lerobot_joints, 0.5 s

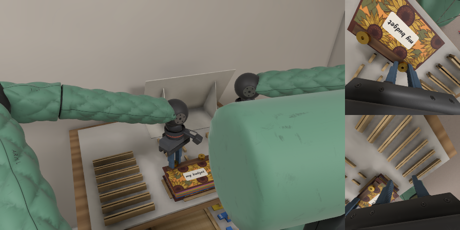R joints 126 64 -122 129 102 -82 89, 588 -309 141, 0 0 -100, -49 -87 0, 50. L joints 110 22 -110 115 102 -71 -65, 622 -65 78, 0 0 -100, -45 89 0, 24. Torso joints 530. Base. Camera -32 198 702, 80 -31 -52, -37 -93 -1
{"right_j1.pos": 126.1, "right_j2.pos": 63.9, "right_j3.pos": -122.1, "right_j4.pos": 128.8, "right_j5.pos": 102.1, "right_j6.pos": -81.5, "right_j7.pos": 88.7, "right_grip.pos": 46, "left_j1.pos": 110.1, "left_j2.pos": 21.9, "left_j3.pos": -110.3, "left_j4.pos": 115.1, "left_j5.pos": 101.6, "left_j6.pos": -71.1, "left_j7.pos": -65.2, "left_grip.pos": 22, "t1.pos": 529.9, "forward.pos": 0.0, "left.pos": 0.0, "turn_left.pos": 0.0}

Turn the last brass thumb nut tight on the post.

{"right_j1.pos": 126.2, "right_j2.pos": 63.9, "right_j3.pos": -122.0, "right_j4.pos": 128.8, "right_j5.pos": 102.2, "right_j6.pos": -81.6, "right_j7.pos": 88.7, "right_grip.pos": 46, "left_j1.pos": 106.9, "left_j2.pos": 22.8, "left_j3.pos": -106.6, "left_j4.pos": 115.0, "left_j5.pos": 99.8, "left_j6.pos": -74.6, "left_j7.pos": -126.8, "left_grip.pos": 16, "t1.pos": 528.7, "forward.pos": 0.0, "left.pos": 0.0, "turn_left.pos": 0.0}
